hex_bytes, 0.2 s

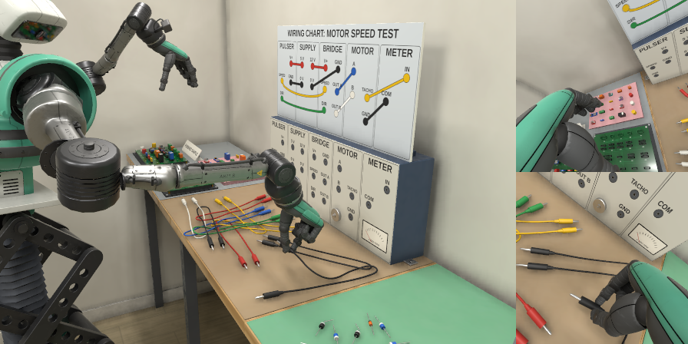R 67 453 863, -22 97 3, 83 17 54, 0, tips 15 36 124, 16 57 126, 7 45 63, -10 43 56, -22 42 50. L -241 157 1338, 0 100 0, -70 0 -71, 96, tips 15 12 123, 21 -106 124, 4 -106 125, -13 -107 122, -28 -104 102. Base. Camera 510, 0 31 95, 100 1 0

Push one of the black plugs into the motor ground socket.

82D86E7F97F186A9ADFFF800800800800800800800800800800800800800800800800800800800800800000800800800800800800800800800800800800800800800800800800
